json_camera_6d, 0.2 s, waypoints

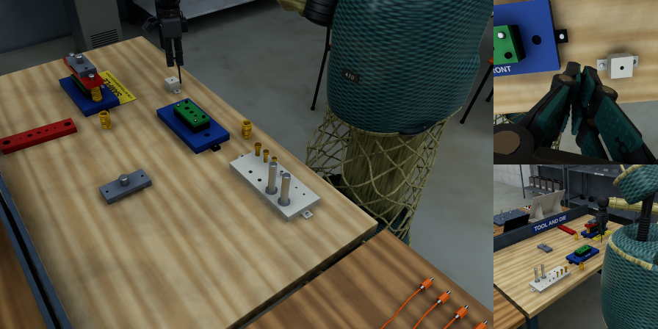R -229 -332 1350, -1 75 66, -24 -65 72, 4. Base. Camera 1632, 1 -74 -67
{"arm": {"position": [-0.229, -0.332, 1.350], "rotation": [-0.970, 0.154, -0.186, -0.241, -0.646, 0.724], "gripper": 0.004}, "base": [0.000, 0.000, 0.000]}

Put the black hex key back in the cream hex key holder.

{"arm": {"position": [-0.250, -0.353, 1.385], "rotation": [-0.905, 0.273, -0.327, -0.425, -0.610, 0.668], "gripper": 0.000}, "base": [0.000, 0.000, 0.000]}
